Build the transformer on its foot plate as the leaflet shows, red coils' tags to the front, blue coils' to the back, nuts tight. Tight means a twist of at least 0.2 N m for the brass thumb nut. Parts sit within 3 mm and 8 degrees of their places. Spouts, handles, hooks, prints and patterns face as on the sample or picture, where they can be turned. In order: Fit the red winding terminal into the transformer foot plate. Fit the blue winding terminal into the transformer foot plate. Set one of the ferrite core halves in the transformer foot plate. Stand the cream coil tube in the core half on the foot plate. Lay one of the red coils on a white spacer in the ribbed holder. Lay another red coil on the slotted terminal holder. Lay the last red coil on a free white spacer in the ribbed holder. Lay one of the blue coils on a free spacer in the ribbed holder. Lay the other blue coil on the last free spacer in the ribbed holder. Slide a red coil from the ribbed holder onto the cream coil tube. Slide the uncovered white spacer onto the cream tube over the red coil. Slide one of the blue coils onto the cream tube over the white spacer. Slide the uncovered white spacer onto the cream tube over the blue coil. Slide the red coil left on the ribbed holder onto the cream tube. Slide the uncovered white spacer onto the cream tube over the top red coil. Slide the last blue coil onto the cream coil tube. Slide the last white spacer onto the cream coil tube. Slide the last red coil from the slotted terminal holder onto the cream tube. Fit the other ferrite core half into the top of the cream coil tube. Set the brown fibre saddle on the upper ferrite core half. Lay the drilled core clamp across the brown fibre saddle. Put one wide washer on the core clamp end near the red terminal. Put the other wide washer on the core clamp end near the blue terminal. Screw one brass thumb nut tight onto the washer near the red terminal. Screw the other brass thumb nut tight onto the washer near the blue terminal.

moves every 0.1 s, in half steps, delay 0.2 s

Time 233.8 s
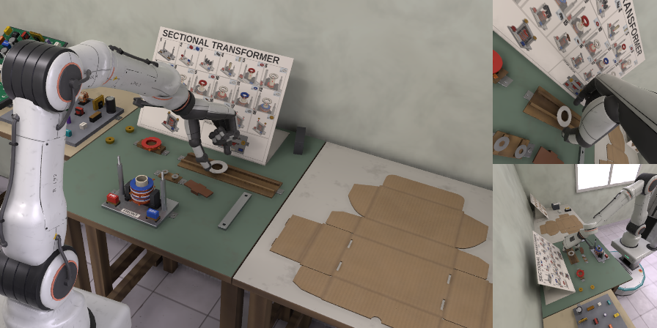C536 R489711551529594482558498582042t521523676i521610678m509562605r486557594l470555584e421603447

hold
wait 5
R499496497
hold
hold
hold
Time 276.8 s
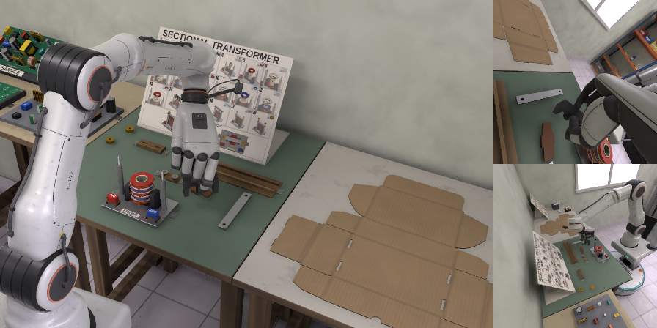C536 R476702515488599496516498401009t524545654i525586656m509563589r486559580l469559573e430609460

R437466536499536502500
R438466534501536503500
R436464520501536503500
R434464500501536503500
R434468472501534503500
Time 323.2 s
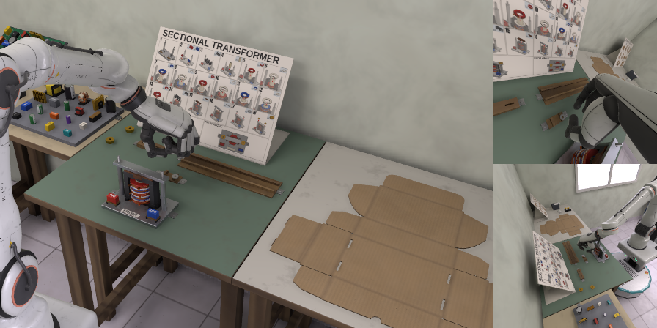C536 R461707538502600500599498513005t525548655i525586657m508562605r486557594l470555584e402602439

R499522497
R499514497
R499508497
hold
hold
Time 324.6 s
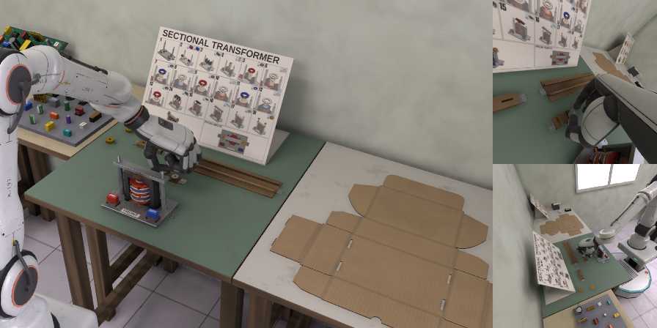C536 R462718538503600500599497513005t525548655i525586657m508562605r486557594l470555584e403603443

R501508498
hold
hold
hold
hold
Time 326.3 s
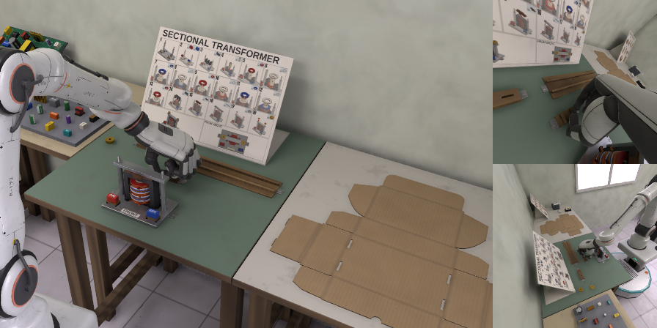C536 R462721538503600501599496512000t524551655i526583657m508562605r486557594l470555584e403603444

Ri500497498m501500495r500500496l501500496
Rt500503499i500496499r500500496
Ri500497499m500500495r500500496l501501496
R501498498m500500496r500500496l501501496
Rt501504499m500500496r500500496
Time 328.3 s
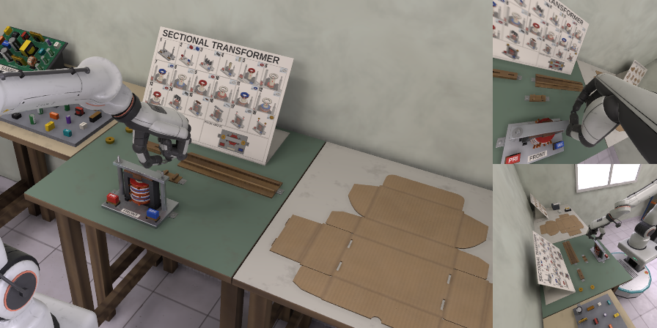C536 R459688508504600503584495553000t525551655i526581657m509563592r485559582l469558574e384602395

R500516496
hold
hold
hold
hold
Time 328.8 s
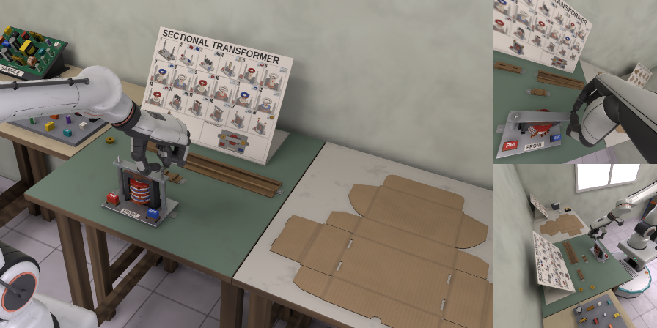C536 R459690505503600502583496556000t525551655i526581657m509563592r485559582l469558574e383603394

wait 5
R502502501
hold
hold
hold
R500504500
R502508501501498503500
R502510501
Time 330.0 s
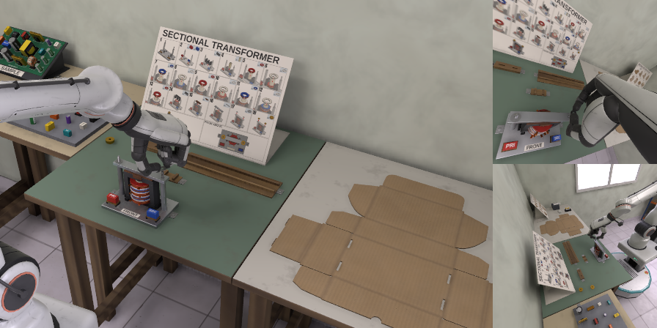C536 R459691506503600502583496556000t525551655i526581657m509563592r485559582l469558574e383602394

R500510500
R500514500
R500516500
R500516500
R500514500
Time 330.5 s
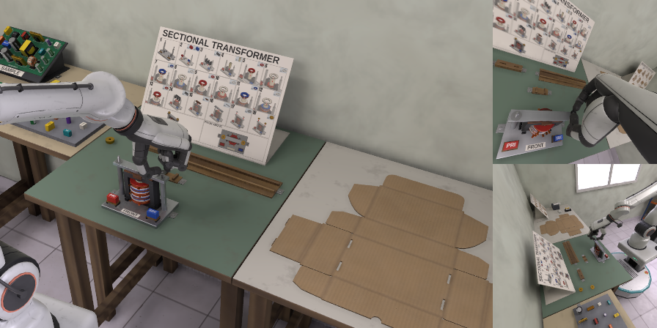C536 R459694506502600503583497556000t525551655i526581657m509563592r485559582l469558574e384602396

R500508500
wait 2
Rt500502499i500498499
Rt500499500i500499500
Ri500501500
Rt500498500i500502500
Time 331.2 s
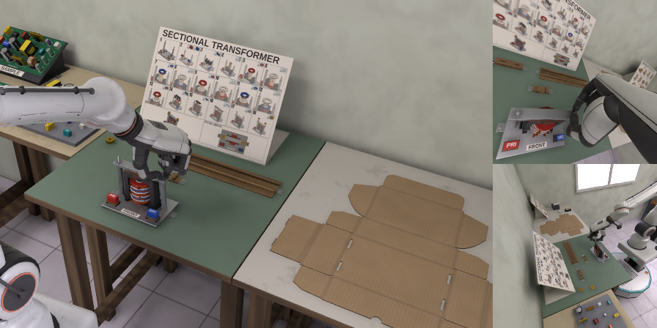C536 R459696506502600503583497556000t524551655i526581657m509563592r485559582l469558574e384602396

Rt500497500i500503500
Ri500503500
Rt500497500
hold
hold
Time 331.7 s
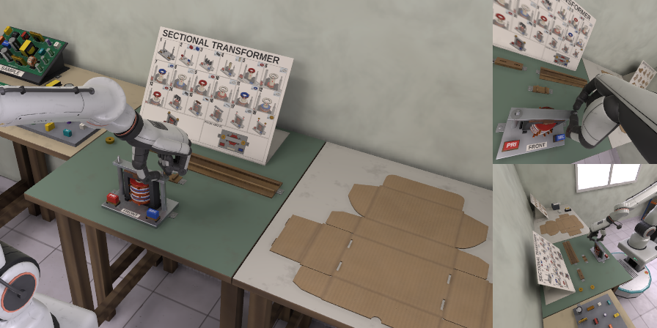C536 R459696506502600503583497556005t524548654i526584657m509563592r485559582l469558574e384602396

R501498498
R501490498r501500500l499500500
R500478500t500501501m500499503r501499503l499499502
R500472500t500501500i499501500m500499508r501498506
R500472500m500499510r500499506l502497505
R500478500m500500509r499500505l502497505
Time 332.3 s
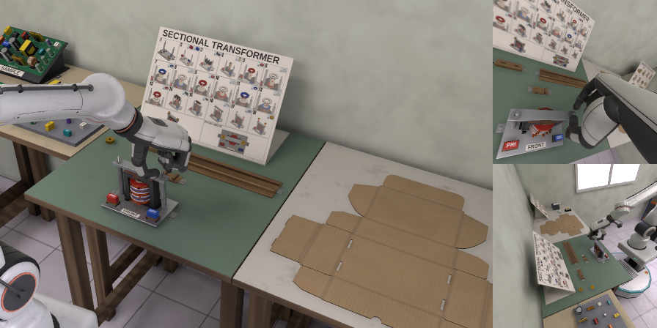C536 R459693506502600503583496556004t524548655i526585657m509562595r487558585l468557576e383602395

R500486500m500500503r499501505l502498505
R502492501m499500503r499500503
Rm499500503r500500503l501500503
Rr500499502l500500502
hold
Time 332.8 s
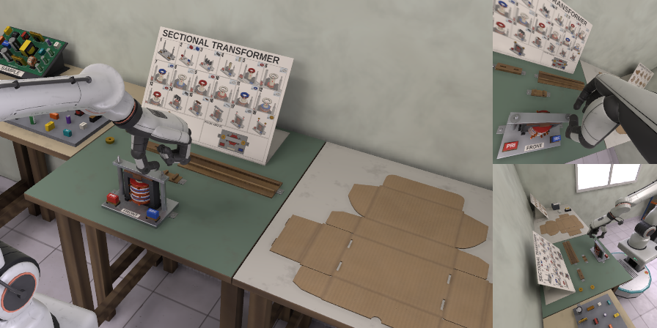C536 R459689506502600503583497556004t524548654i525586657m509561604r486558592l470555582e383602394

Rl500501502
Rt500499502i500501503
Rt500489512i498514514m500501514
Rt499467522i499535521m498521549
Rt498448519i506548517m497552567
Rt498452509i505545505m499581554
Rt498470500i508526499m502559525
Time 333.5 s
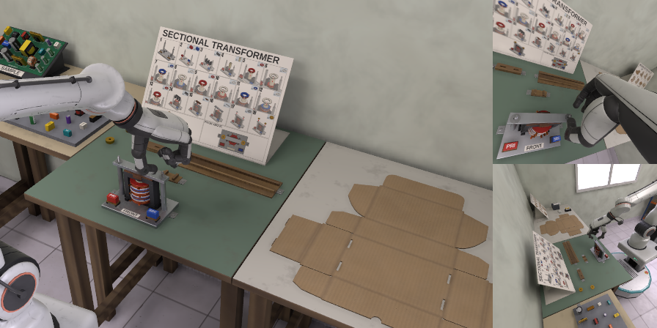C536 R459689506502600503583497556043t524527673i524612676m507569639r486557594l470555585e383602395

Rt499486497i505512498m503536503
Rm502515499
hold
hold
hold
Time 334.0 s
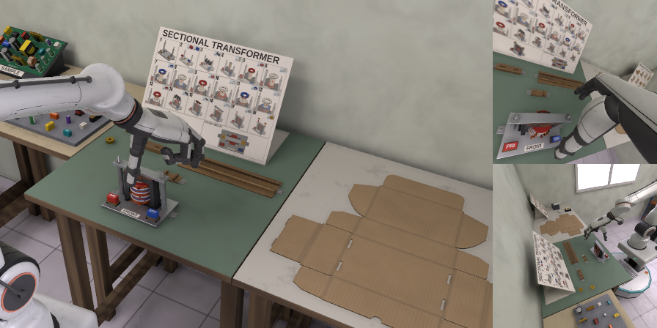C536 R459689506502600503583497556137t522485675i533647678m509647678r486557594l470555585e383602395

hold
R500490500t500511502i500495500m500495500
R497482501t500517502i500490500m500489500
R485480505500494500500t500516501i500491500m500488500
R470488510500488500500t500511500m500488500
R457498516500482500500t500510500i501494499m500488500
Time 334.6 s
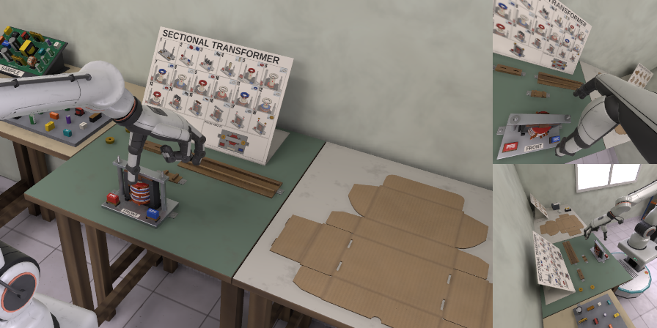C536 R458687506502600503582497557121t522497677i533637680m509641678r486557594l470555585e382603393

R447508520499478502500t500513500i501490500m500488500
R444512523499476502500t500512500i500490500m500488500
R442514522499476502500t500510500i500489500m500488500
R442514522499476502500t500509500i500490500m500488500
R442512522501476503500t500508500i500489500m500488500
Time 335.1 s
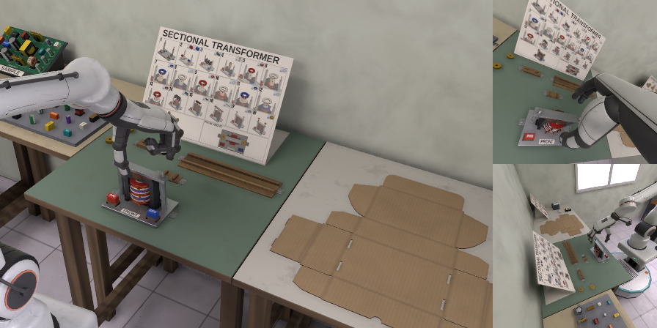C536 R445688511502600502570497571088t522515677i534625678m509623678r486557594l470555585e384603390

R444512523501476503500t500508500i500489500m500488500
R446514524501476503500t500508500i500488500m500488500
R447514526499476502500t500509500i500487500m500488500
R450514530499476502500t500509500i500487500m500494500
R453512531501476503500t500509500i500494500m500495500
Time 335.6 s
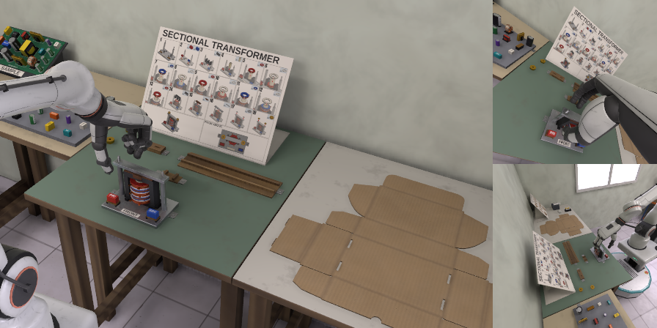C536 R430691518502600502552498585056t522528677i534607678m509603678r486557594l470555585e388603390

R457512533501476503500t500504500i500495500m500497500
R465514536501478503500t500500499m500499500
R468514539501478503500t500503499i500495499m500497499r500500499l500500499
R471512542501476503500t500502500i500499500m500499500r500500501l501500500
R474512546501476503500t500504499i500498499m500498499r500500499l500500499
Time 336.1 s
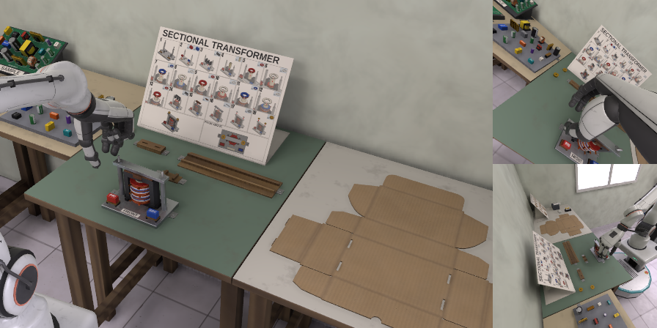C536 R418695527501600501532499595039t522536677i534596678m509597678r486557593l470555585e392601398

R479514548501476503500t500508499i499497499m500496499r500501496l501501497
R483514549501476503500t499500500i500501500m501500500r500500501l500500501
R486512552502478501500r500500502l500500501
R489512556502478501500
R495512558501476503500
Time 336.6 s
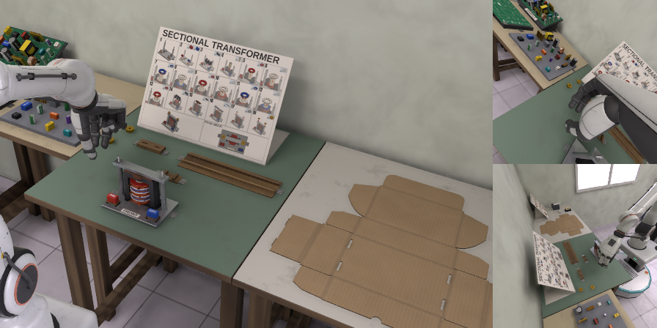C536 R412699540501600500509500600031t522541676i533593678m509593677r486557592l470556584e395599414

R498512559501476503500t500499500
R500512560502478501500
R501514563502476501500
R504512562501476503500
R504512562501478503500
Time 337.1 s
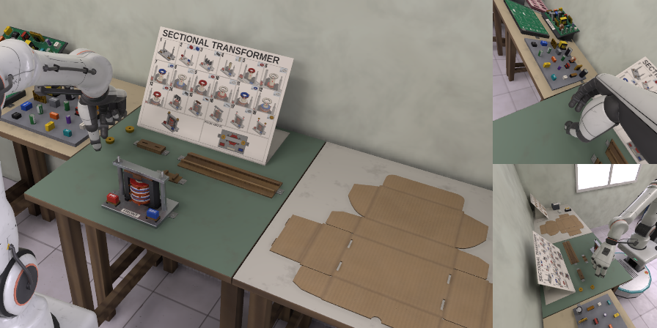C536 R410702557501600500486501599036t521538676i534595678m509595678r486557594l469556584e399600434

R502512561504478501500
R503512559504478501500
R504512551502482501500
R503516542502486501500
R501518524502490501500
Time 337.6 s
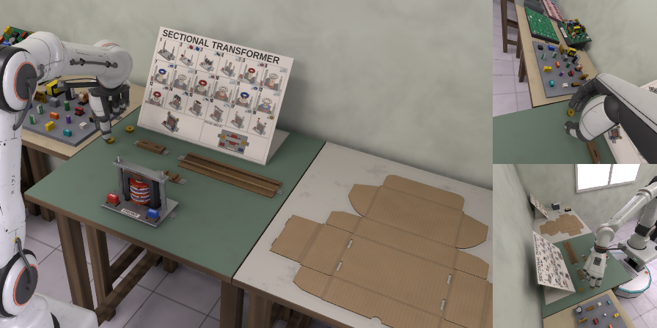C536 R411706574501600499465501594036t521538676i534595678m509595678r486557594l469556584e404607452

R503518510
R502514501
R501510498
R501506498
R501504498
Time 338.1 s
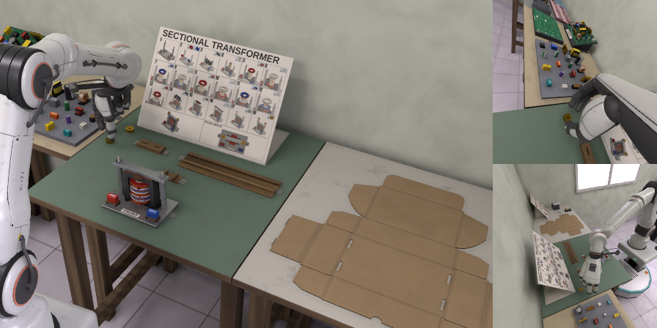C536 R411711579500600500459501591036t521538676i534595678m509595678r486557594l469556584e406609457

hold
hold
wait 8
R500498496
hold
hold
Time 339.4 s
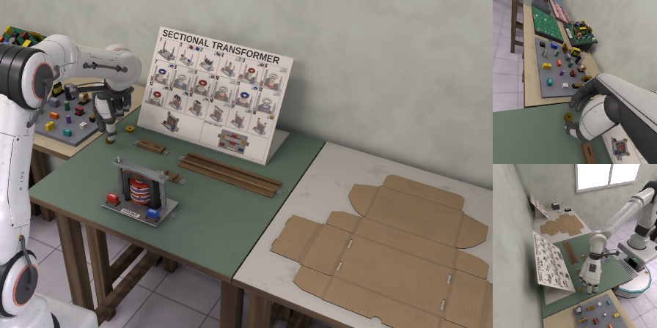C536 R411712579500600500460500591036t521538676i534595678m509595678r486557594l469556584e406609458

hold
R503506499
R503516497
R501520496
R501520498
R501516498
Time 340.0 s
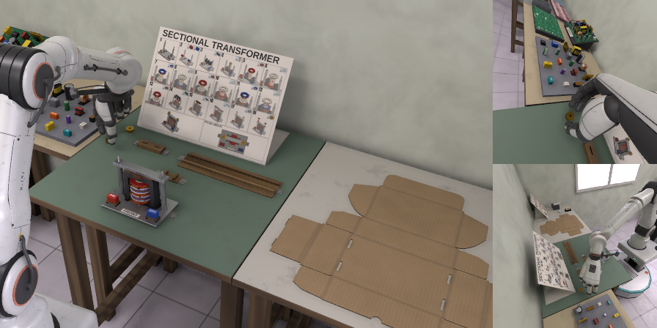C536 R411715578500600500460500591036t521538676i534595678m509595678r486557594l469556584e406610458

R501510498
R501502498
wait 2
Rt500504500i500495500m499495500
hold
Ri500495500
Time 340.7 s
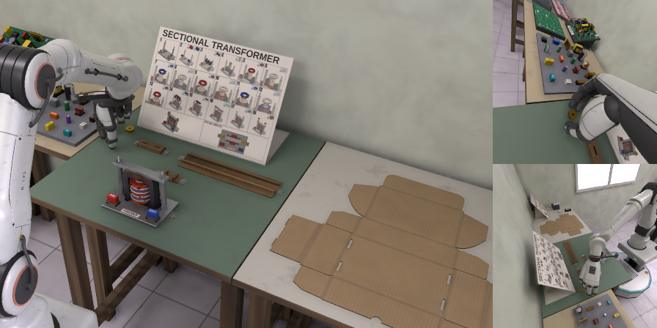C536 R411718579500600500460500591036t521538676i534595678m509595678r486557594l469556584e406610459

Rt500503500i500495500m500495500
Rt500503500i500495500
Rt500503500i500494500m500496500
Rt500503500i500494500m500495500
Rt500503500i500494499m500495500
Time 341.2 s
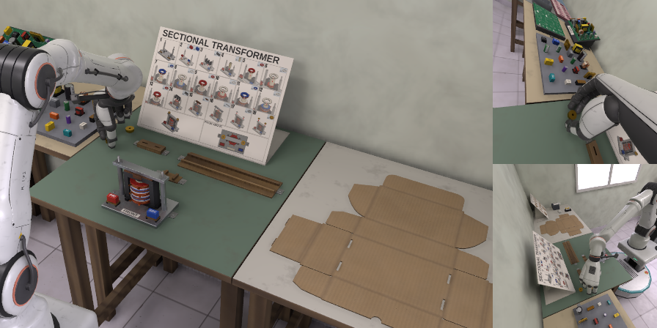C536 R411717579500600500460500591023t521544676i534588678m509587678r486557594l469556584e406610459

Rt500499500i500493499m501500500
Rt500501500i499499500m500499500
Rt500505499i499498500m500497499r500500499l501500499
Rt501511498i499497499m499495498r500500496l501501496
Rt502514496i499494498m500494497
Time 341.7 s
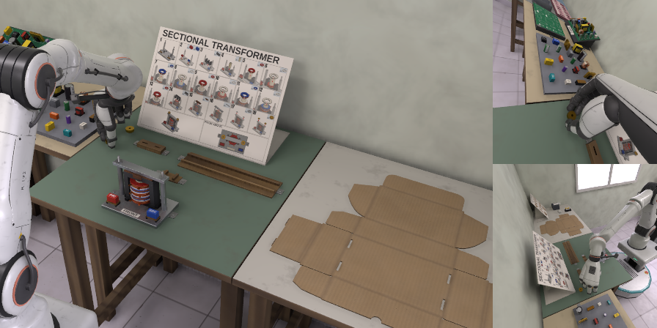C536 R411717579500600500460500591018t521544677i534582678m509584678r486557594l469556584e406610459

Rr500500496l501501496
Ri499493498m500493498r500500496l501501497
Rt501512497r500500496l501501497
Rr500501496l500501497
Rr500501496l500500497
